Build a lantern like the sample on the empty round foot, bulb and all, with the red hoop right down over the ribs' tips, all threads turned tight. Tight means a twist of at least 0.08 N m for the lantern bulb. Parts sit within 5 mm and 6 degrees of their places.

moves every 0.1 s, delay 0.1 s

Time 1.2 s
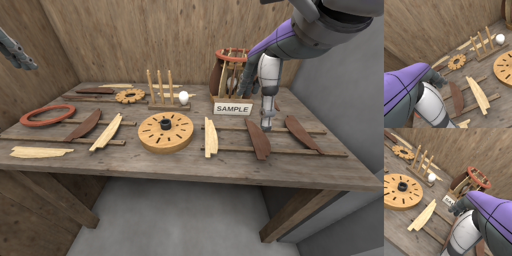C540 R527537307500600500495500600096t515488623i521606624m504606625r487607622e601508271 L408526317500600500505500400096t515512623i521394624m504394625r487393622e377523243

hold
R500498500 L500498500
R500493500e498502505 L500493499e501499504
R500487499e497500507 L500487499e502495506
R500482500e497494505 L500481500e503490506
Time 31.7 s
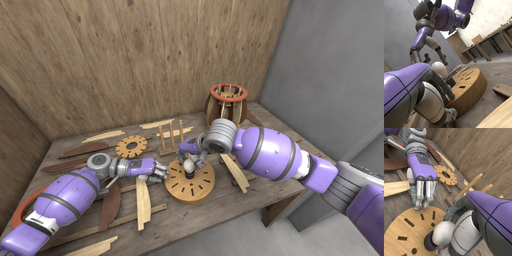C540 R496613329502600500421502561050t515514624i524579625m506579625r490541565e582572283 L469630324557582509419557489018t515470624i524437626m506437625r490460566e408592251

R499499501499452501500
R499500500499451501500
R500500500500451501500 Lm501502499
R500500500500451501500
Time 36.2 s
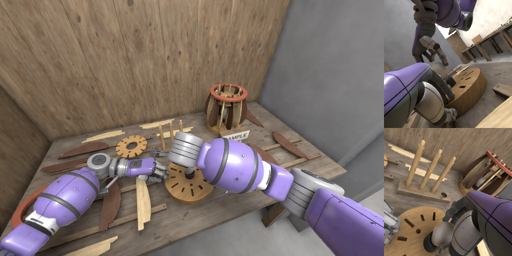C540 R496613329500600500520500598044t514514624i524573625m506573626r490542556e562581285 L469630324557582509419557488018t515470624i524437626m506437625r490460566e408592251

R500500501500471500500t501500500r500498506
R500500500500460500500i499502500r500498506
R500500499500453500500m500500499r500499505 Lm500501500
R499500499500452500500t500501500r500500504e533479498
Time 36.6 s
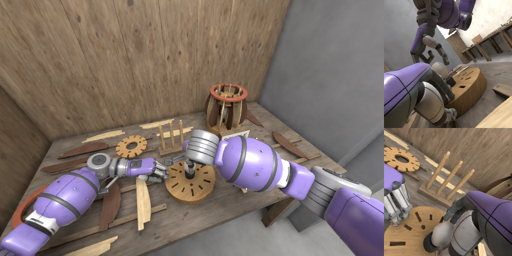C540 R496613329501600500473500596051t515513624i524579625m506580626r490540563e572578284 L469630324557582509419557488018t515470624i524437626m506437625r490460566e408592251

R499500500500452500500t500501500
R500500500499451501500
R500500499499451501500
R500500500500451501500
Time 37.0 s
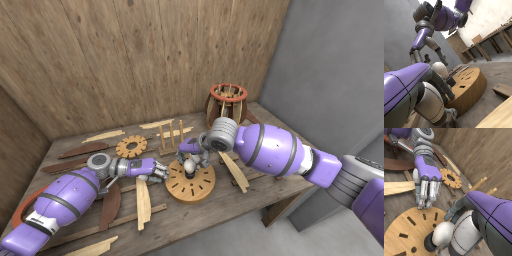C540 R496613329502600500416501554050t515514624i523579625m506579625r490540566e583569284 L469631324557582509419557489018t515470624i524437626m506436625r490460566e408592251

R500500500500451501500
R500500500499451501500
R500499500499451500500
R499499500500451500500
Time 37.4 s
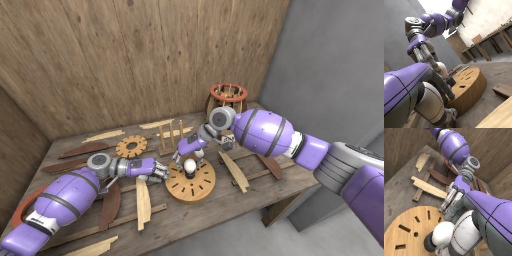C540 R496613329500600500401500483050t515514624i523579625m506579625r490540566e578565289 L469631324557582509419557488018t515470624i524437626m506436626r490460566e408592251

R499500499500451500500
R500500499500451500500
R501500500500451500500t500502500i500498500m500498500 Lm499502499
R501500500500456499500t500505500i500495500m500496500
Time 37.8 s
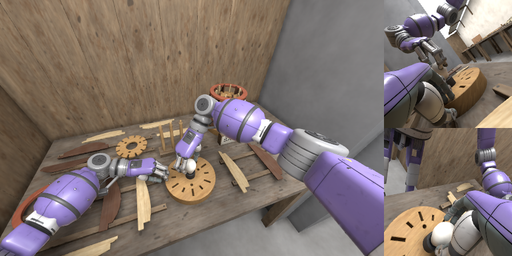C540 R496613328499600500439499421050t515514624i523579625m506579625r490540566e560562296 L469631324557582509419557488018t515470624i524437626m506436626r490460566e408592251

R500500500501463499500m500496500
R500500500501477499500t499500500i500495500m500496500
R500501500500491499500t499499500i500495500m500496501
R501501500i500495500m500496501 Lm500503500
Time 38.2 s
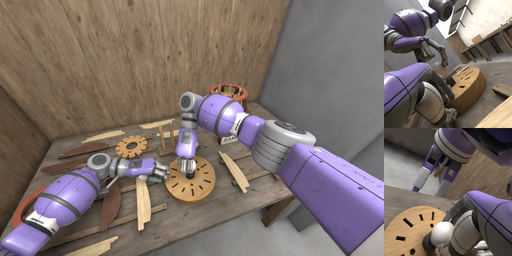C540 R496613328499600500480499402043t515515625i523573625m506574625r490540566e544557299 L469631324557582508419557489018t515470624i524437626m506436625r490460566e408592251

Ri500495500m500495500
Ri500500499m500494500 Lm501503500
R500500501501502500500i500501500m500494500 Lm501503499
R500501501501514500500t500507499i500496499m500498499e516501500
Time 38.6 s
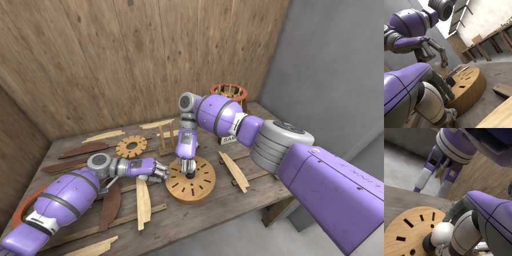C540 R496613328499600500480499402041t515514625i524571625m506570626r490540566e543557299 L469631325557582509419557489018t515470624i524437626m506436626r490460566e408592251

R500501501500529500500t501513499i499492499m500496498r500500497
R500501501500542500500t502519497i499489498m500493497
R500501500500548500500m500492497r500500497
R500501500500549500500t502519497i499489498m500490497r500500497e550511486 Lm500503499
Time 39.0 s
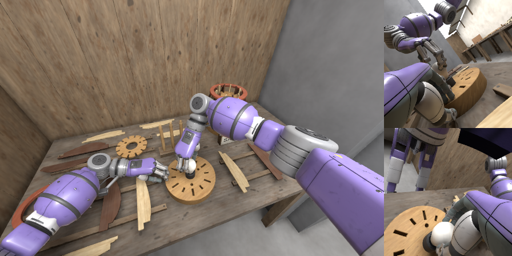C540 R496613329500600501437501422038t514517624i524570625m506569625r490540563e555560298 L469631324557582509419557489018t515470624i524437626m507437625r490460566e408592251

R500501500499551501500
R501500500499551501500m499491497r500500497
R501501500500550501500t503519496r500501497
R500501500500549501500 Lm499503499
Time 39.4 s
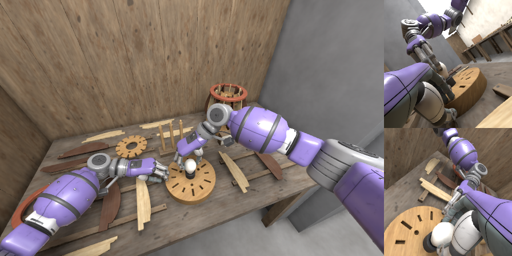C540 R496613329501600501401501487038t513517625i524570626m506569626r490540560e575564291 L469630324557582508419557488018t515470624i524437626m507436625r490460566e408592251

R500501499500548501500e518512484
R500501499500548500500t504519497r500501498
R500501500500551500500 Lm500503499
R500501500500550501500
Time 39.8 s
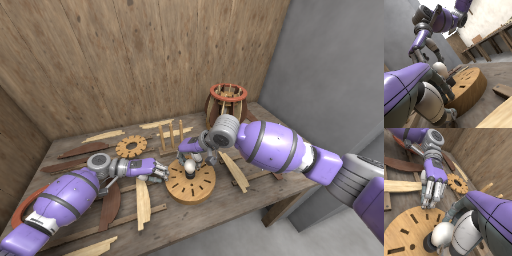C540 R496613329501600500418501557037t514517624i524569626m506569625r490542557e583568284 L469630324557582508419557489018t515470624i524437626m506436625r490460566e408592251

R499500499500550501500r500501499
R499500499500551500500
R499500499500551500500e462517505
R499500500501547500500
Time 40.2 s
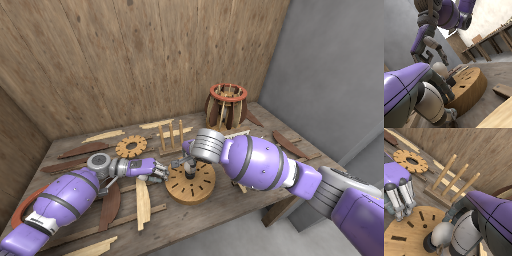C540 R496613329500600499479501598037t514517624i524569626m505569625r490543556e575577283 L469630324557582508419557488018t515470624i524437626m506437625r490460566e408592251

R499500500501541499500e462509505
R498500499500526499500
Rt505520496i498489497
hold
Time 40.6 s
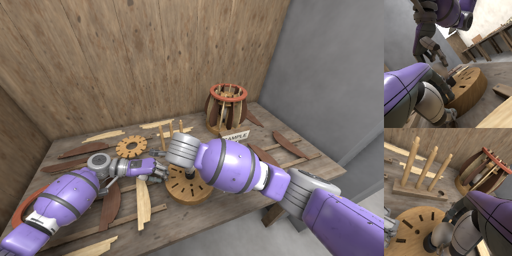C540 R497614329501600500527500596037t514517624i524569626m505569625r490543556e561581285 L469631324557582509419557489018t515470624i524437626m506437625r490460566e408592251

hold
Rt503512498i499493498m500495498
R499500500500501500500t500502500i500499500m500499500
Rt499499500i500501500m500501500 Lm499501501
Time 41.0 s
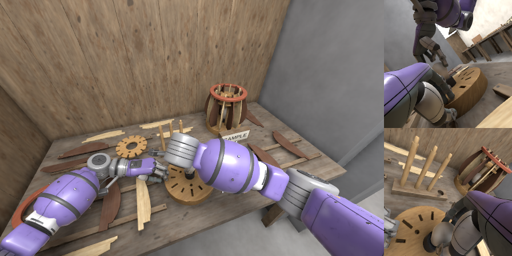C540 R496614329501600500528500596038t515517624i524570626m505569625r490543556e560581285 L469631324557582509419557488017t515470624i524437626m506438624r490460566e408592251

Rt499498500i500501500m500501500
Rt500498500i500502500m500502500
R499500501500497500500t500498500i500502500m500502500
R499500500500484500500t500495500i500509500m500509500r500499503
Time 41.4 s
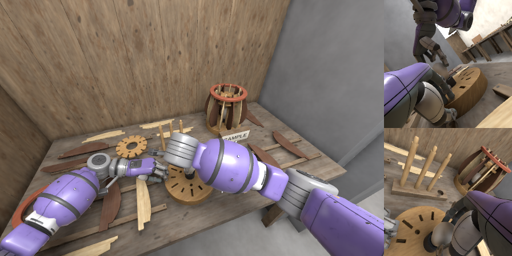C540 R496614329501600500528500596043t514514624i524572626m505572626r490543556e560581285 L469630324557582509419557489017t515470624i524437626m506438625r490460566e408592251

R500500500500469500500t501498500i500507500m501509499r500498506 Lm501500500
R500500500500458501500t501501500m501506499r500497507e539486497
R500500499500452501500r500499506
R500500499500450501500m500499500r500500504
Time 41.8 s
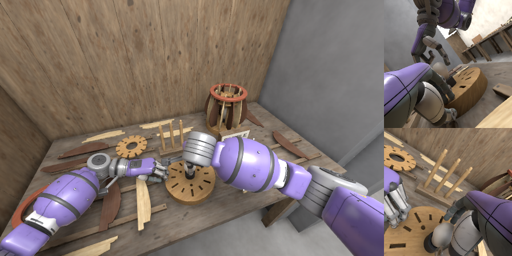C540 R496614329501600500479500598052t515512624i524580626m506580625r490540562e571578284 L469630324557582509419557488018t515470624i524437626m506437625r490460566e408592251

R500500499500450501500
R500500499499452501500
R500500500499452501500r500500501
R500499501499452501500
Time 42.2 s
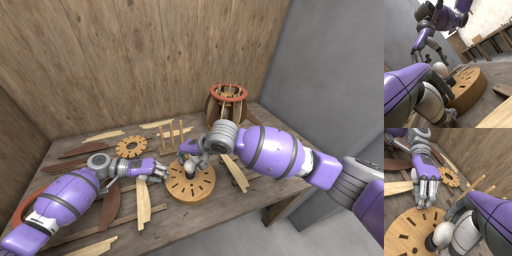C540 R496614328501600500418501557051t515514624i524580626m506579625r490541565e583570284 L469630324557582509419557488018t515470624i524437626m507436626r490460566e408592251

R500499501499453501500
R499500500500451501500
R499500499500450501500
R500500499500449500500
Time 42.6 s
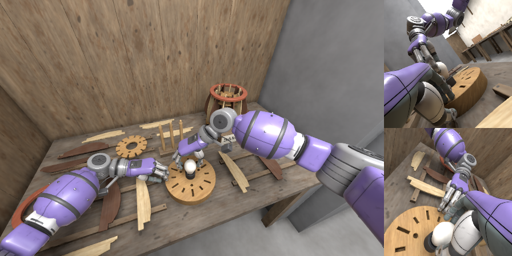C540 R496614328500600500401500489051t515514624i524580626m506579625r490540566e579565289 L469631324557582509419557488018t515470624i524437626m507436626r490460566e408592251

R500499500500449500500
R500500500500449500500
R500500499500450499500t500502500i500498499m500499500 Lm499502499
R500500499500453499500t500505500i500494499m500495500e452483512
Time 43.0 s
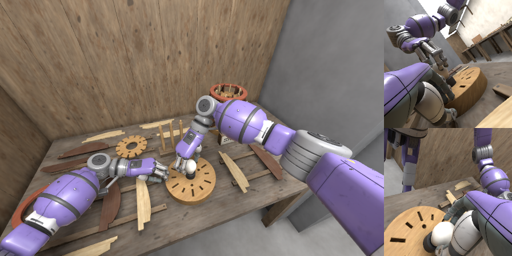C540 R496614328499600500436499423051t515514624i524580626m506579625r490540566e561562296 L469631324557582509419557488018t515470624i524437626m507436626r490460566e408592251

R501500500500460499500i500495500 Lm500503499
R501500500501474499500t500499500i500496500m500495500 Lm500503499
R500500500501490499500t500499500i500496500m500495500
Rt500499500i500495500
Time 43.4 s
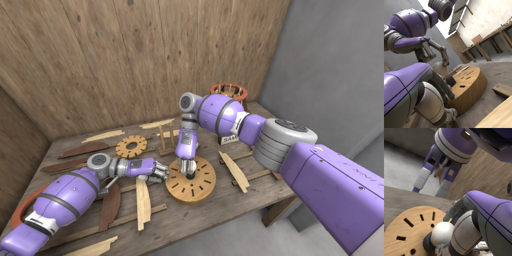C540 R496613328499600500480499402044t515515625i524574625m506573625r490540566e545556299 L469630324557582508419557488018t515470624i524437626m506436625r490460566e408592251

Rm500496500 Li500499499m500503499
Ri499500500m500495500
R500501501500501500500t500504500i500499500m500499500
R500501501500513500500t500511499i499496499m500497499r500500499 Lm500504499
R500501501500528500500t501517497i499492498m500494497r500500497 Li500500501
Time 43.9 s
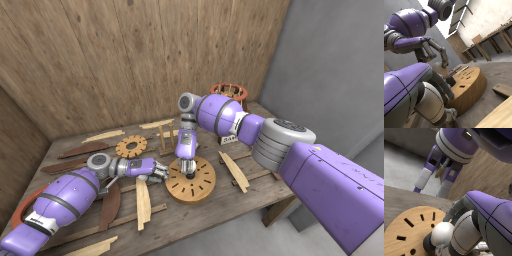C540 R496613328500600500477500403041t515515625i524571626m506570626r490540566e544556299 L469630324557582509419557488019t515470624i524436625m506436625r490460566e408592251

R500501500500540500500t502518497i499490498m500492497
R500500500500546500500t502518497i499489498m500491497r500500497e548511489
R500500501500550500500r500500497
R500501501500551500500i499490498
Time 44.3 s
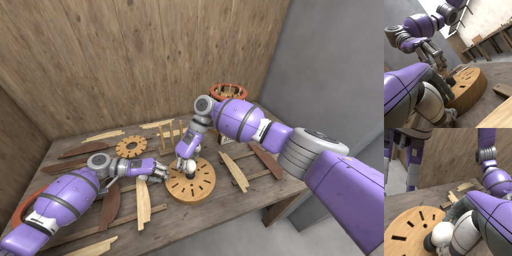C540 R496614328501600500425501434038t514517624i524570625m506569625r490541562e559561297 L469631324557582509419557489018t515470624i524436626m506437625r490460566e408592251

R500501500500550501500t503518497r500500497 Lm500503500
R500501500500551501500e540503482
R500501500500549501500r500501497
R500500500500547501500e520511484
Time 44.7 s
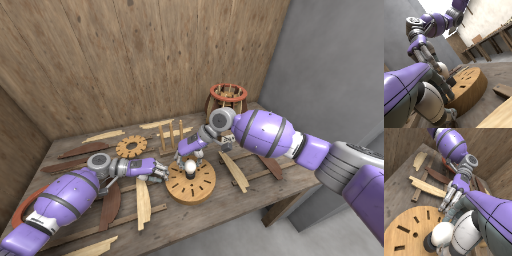C540 R496614329501600500400501504038t514517624i524570625m506569625r490541559e578564289 L469630324557582509419557489018t515470624i524436626m506437626r490460566e408592251

R500500500500548500500
R499501500500548500500t504519497r500501498
R499501500501549500500
R499500500501549500500
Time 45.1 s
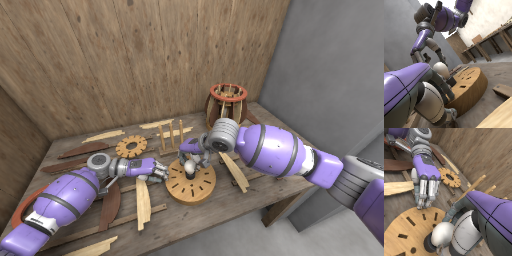C540 R496614329500600499428501569038t514517625i524570625m506569625r490542557e583569284 L469630324557582509419557489018t515470624i524436626m506437626r490460566e408592251

R499500500501550500500
R499500500501551500500e463520504 Lm500502499
R499500500500548500500
R498500500500543499500e460511506
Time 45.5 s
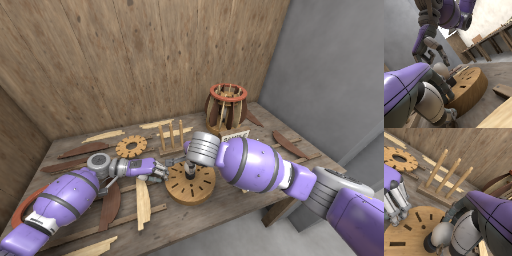C540 R497614329499600500494500600038t514517625i524569625m506569625r490542556e573578283 L469630324557582509419557488018t515470624i524436626m506437625r490460566e408592251

R498500500501529499500
R498500500501512499500
Rt506519497m500492498r500501500 Lm499501500
hold
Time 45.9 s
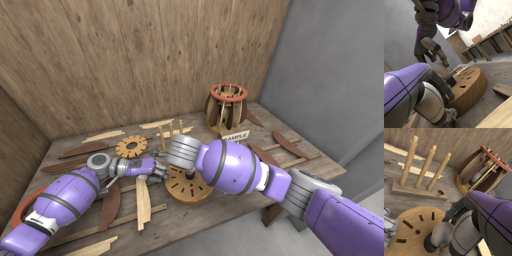C540 R497614329500600500528500596038t514517625i524570625m506569625r490542556e561581285 L469630324557582509419557488018t515470624i524436626m506438625r490460566e408592251

Rt505518497m500493498
R498500500500500500500t501509499i499496499m500497499
Rt499500500i500499500m500500499r500499500
Rt499499500i500501500m500501500 Lm501500501
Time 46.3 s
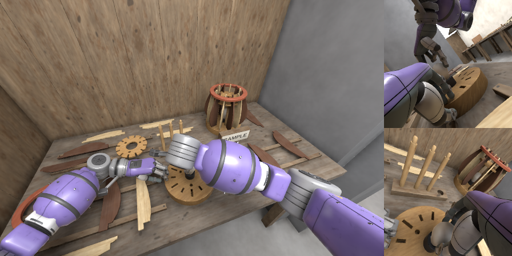C540 R497614329499600500529500596039t515516625i524570626m506569625r490543556e561581285 L469630324557582509419557488018t515470624i524436626m506438625r490460566e408592251

Rt499498500i500501500m500502500
Rt500498500i500502500m500502500 Lm501499501
Rt500497500i500503500m500503500
R500500500500491500500t500497500i500508500m500508500r500499504
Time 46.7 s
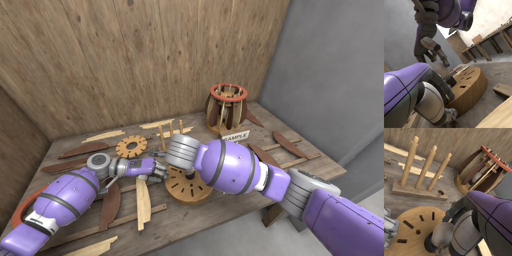C540 R496614329500600500529500596043t514514625i524572626m506572625r490542556e561581285 L469630324557582509419557488018t515470624i524436626m507437625r490460566e408592251

R500500500500476500500t501500500m500508500r500498506
R500500500500463499500i500504500m500505500r500498506e534487498
R500500500500457500500m500501500r500499506
R500500499500453500500t500501500
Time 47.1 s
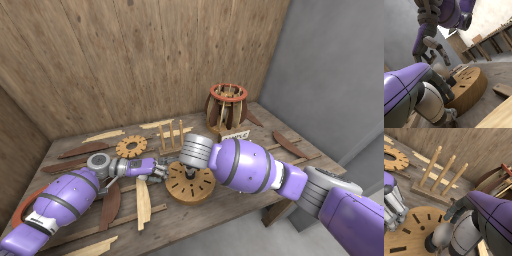C540 R496614329501600500489500599052t515513625i524579626m506580625r490540562e569579284 L469631324557582509419557488018t515470624i524436626m507436625r490460566e408592251

R500500499500452500500r500500503
R500500499499453500500 Lm499501500
R501500500499453500500
R501500501500453501500
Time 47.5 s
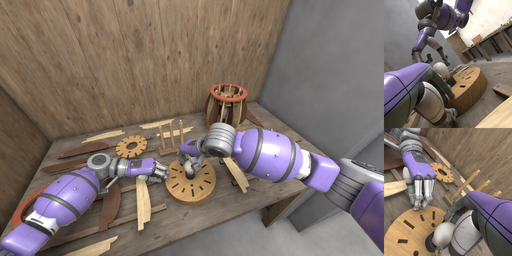C540 R496614328501600500426501567051t515514625i524579626m506580625r490540566e582571283 L469631324557582509419557488019t515470624i524436626m506436626r490460566e408592251

R500500501500452501500
R500499500499452501500
R500499500499453501500t500501500i499499500 Lm500501499
R499500500500456501500t500505500i499495500m500495500 Lm500502499
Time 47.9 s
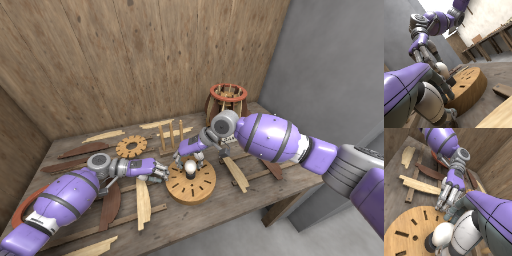C540 R496614328500600500400500502051t515514625i524579626m506580625r490540566e581564287 L469631324557582509419557488019t515470624i524436626m506436626r490460566e408592251

R499500500500460500500i500495500
R500500499500472500500t500500499i500494500m500495500
R499499500500488500500i500494500m500495500
Ri500494500m500495500 Lm501502500
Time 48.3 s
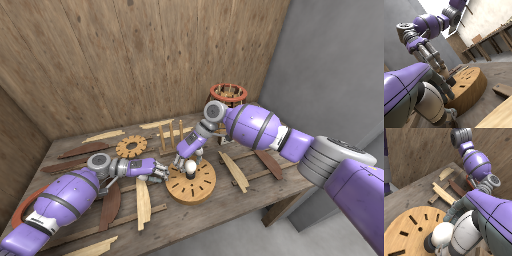C540 R496614328499600500410499456045t516515625i524574626m506575625r490540566e570563293 L469631324557582508419557488019t515470624i524436626m506436625r490460566e408592251

R500500500i500494500m500495500 Lm501503500
Rt500501500i500498499m500495500
Rm500495500 Lm500503499
R501501500500508500500t500506500i500496499m500499499
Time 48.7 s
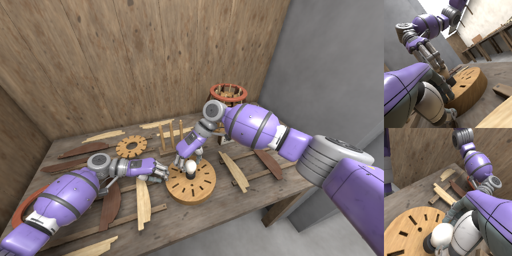C540 R496614328499600500411500454041t515513624i524569626m506569626r490540566e569563293 L469631324557582509419557488019t515470624i524436626m507436626r490460566e408592251

R501501501500520500500t500513499i499492499m500496498r500501498e518499494
R501501501500530500500t501519497i499490498m500493497r500500497
R500501501500536500500t502519497m500492497
R500501501500536500500i499490497r500500497 Lm499504499
